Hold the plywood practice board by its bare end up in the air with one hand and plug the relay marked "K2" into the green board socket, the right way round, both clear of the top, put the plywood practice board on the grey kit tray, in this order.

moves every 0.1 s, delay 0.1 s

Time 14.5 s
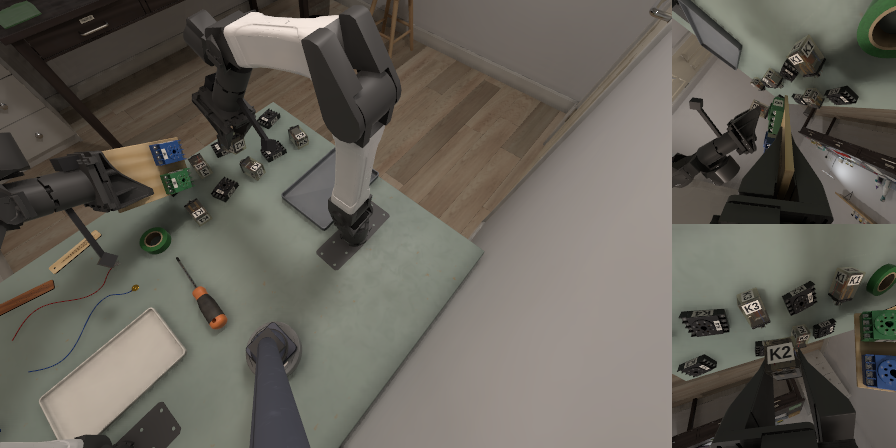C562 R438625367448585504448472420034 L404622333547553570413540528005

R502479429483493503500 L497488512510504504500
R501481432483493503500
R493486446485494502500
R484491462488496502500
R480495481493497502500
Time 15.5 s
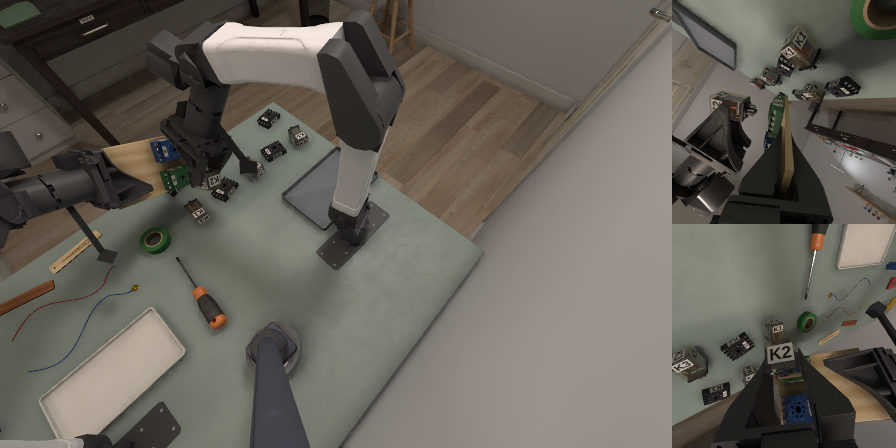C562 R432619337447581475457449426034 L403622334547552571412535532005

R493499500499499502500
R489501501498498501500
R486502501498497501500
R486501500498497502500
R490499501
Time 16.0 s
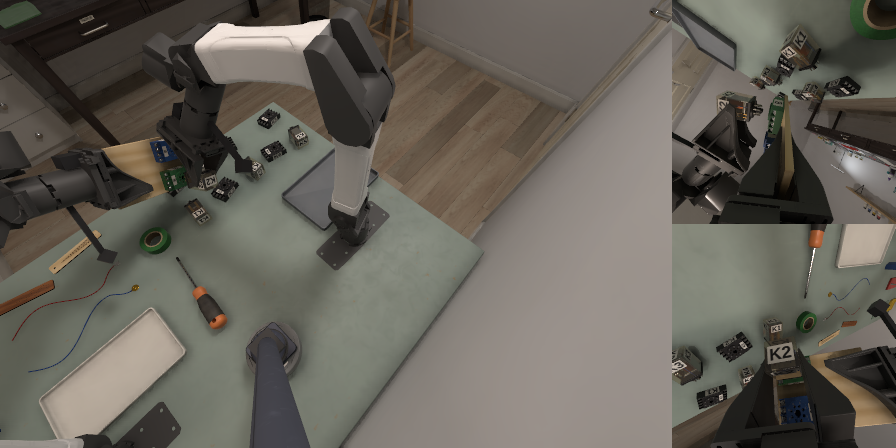C562 R429620338449581472458448426034 L403622334547552571412535532005

R494497500499499502500
hold
hold
R496497497499499501500
R495497497498499500500
R494497498
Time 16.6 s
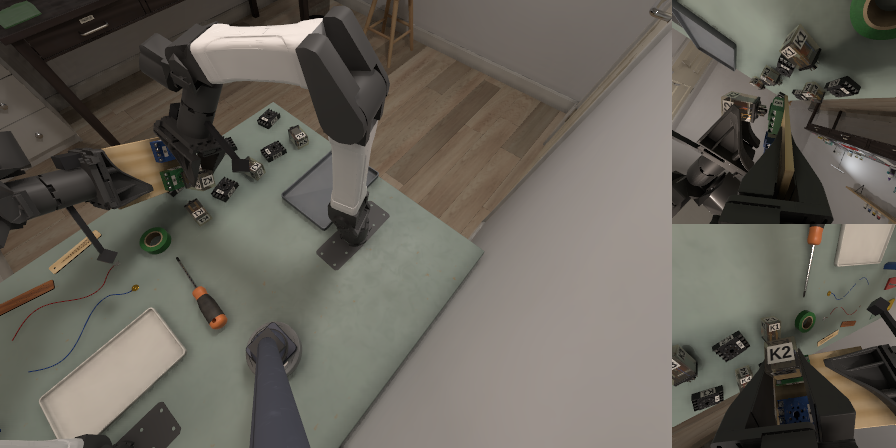C562 R428620338448581471458447426034 L403622334547552571412535532005

R493497500499500501500
R492497500
R491497501500500503500 L502488507506503499500
R486495505502500505500 L511486504506506497500
R479493510504500508500 L523482500506510493500
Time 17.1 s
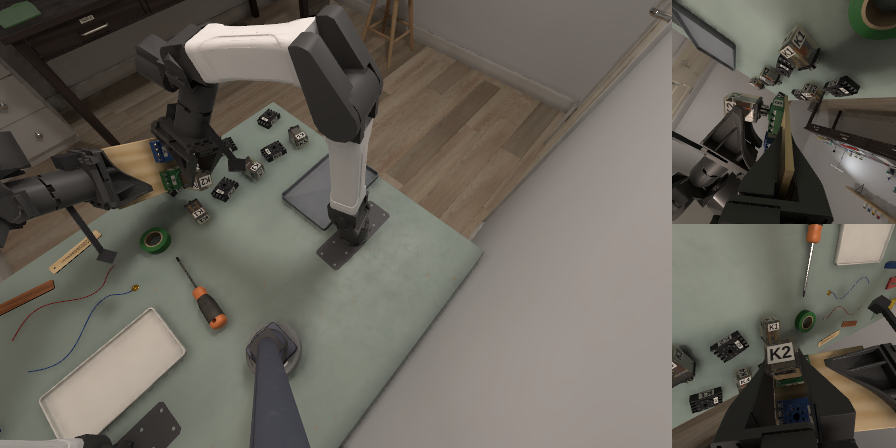C562 R426621338449581471457447427034 L403622334546552572412535532005

R470490516507501512500 L534478494505514489500
R462488520510501516500 L546473488504519485500
R457486524512502519500 L555471483504522482500
R454484528513502521500 L562469481503524480500
R453483527 L563469480503525479500
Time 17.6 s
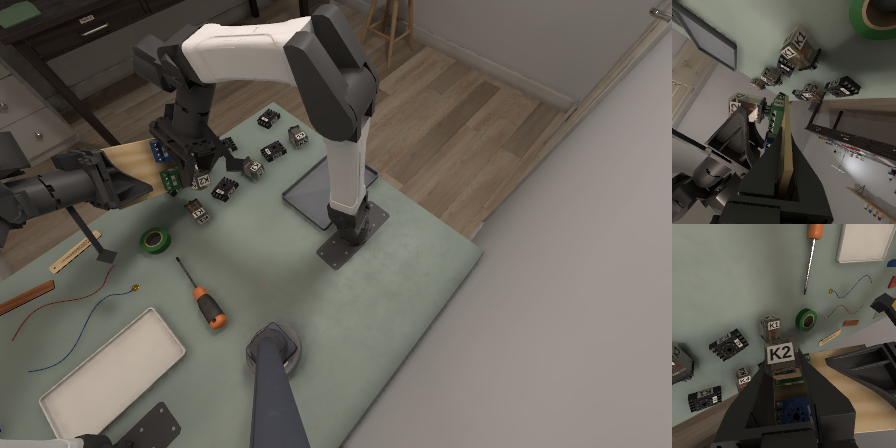C562 R425621340449582472457448426034 L404622334549552570413536534005

hold
R454482526513502521500
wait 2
R461485523511501519500 L553472485504520482500
R467487517509500516500 L542476490504516486500
R475489510506500512500 L529480496505511490500
R483491505503500508500 L516484501505507495500
R489492502501499505500 L506486504506504498500
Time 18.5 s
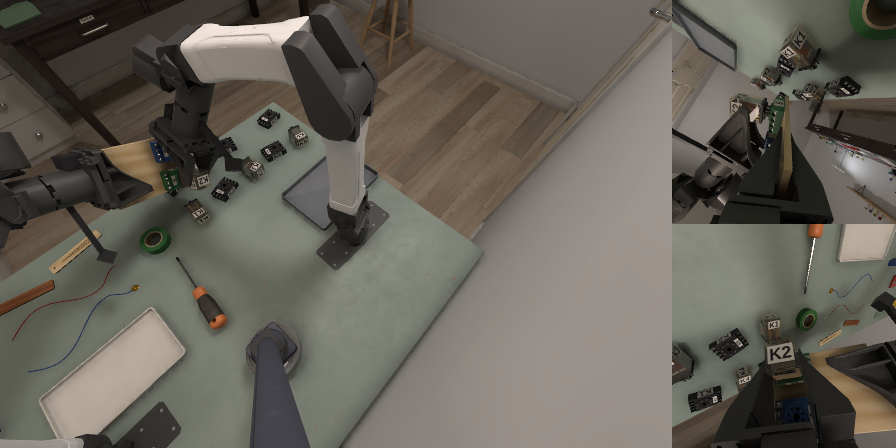C562 R425621339450582472457448426034 L404622334548552571413535534005

R494493499499499504540 L499488506506501500500
R495493498499499504500 L498488506
R495494498
hold
R496496499 L502486505
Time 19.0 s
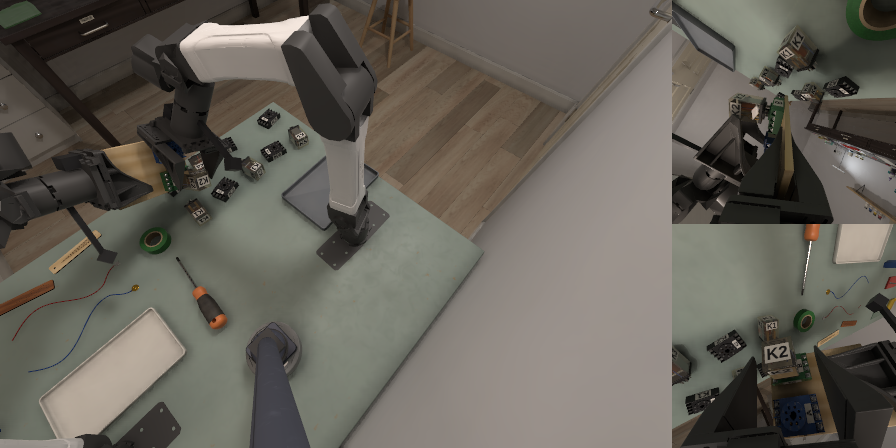C562 R425621339450581470457446427074 L403623334547552571412534532005

R499495496502502501500 L505487502505502495500
R504494493503504499500 L508488498504502490500
R508494489505507497500 L512488494502501484500
R512494486506508496500 L514486491502501481500
R514494485506509495500 L517484489503501480500
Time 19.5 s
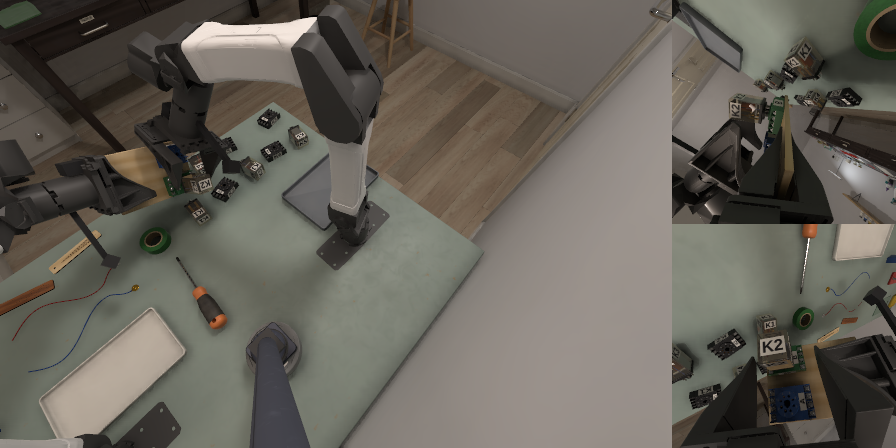C562 R425619337449582475454449427074 L404625332551550570415544531005

R514494485507509495500 L518482489503502480500
R514494485507509495500 L518483489503502479500
R515494484508508494500 L518486489503501479500
R516494484508507494500 L518488487502501479500
R516494484509507494500 L519489485502501479500
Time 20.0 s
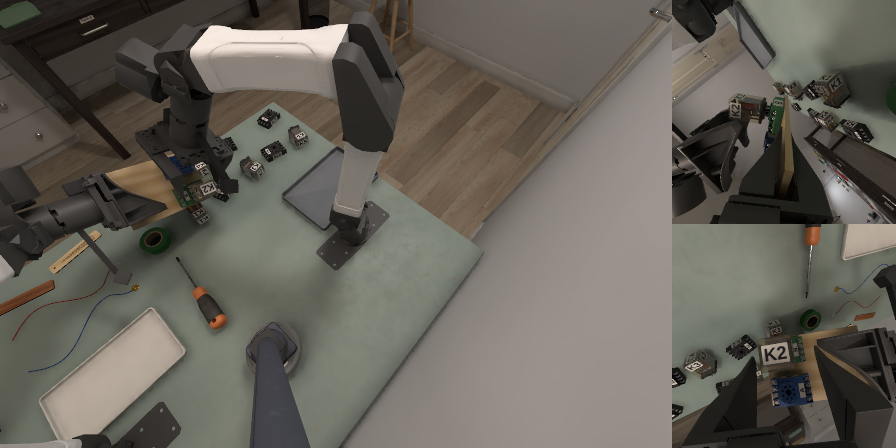C562 R431616330453587490442460429074 L411625325563537568432569525005

R515493484510506494500 L519488484502502479500
R514492483510506494500 L518487483502502480500
R513492483510505495500 L519487483501502480500
R512492484510504495500 L519488483501501481500
R511493487509503496500 L516489485502501483500
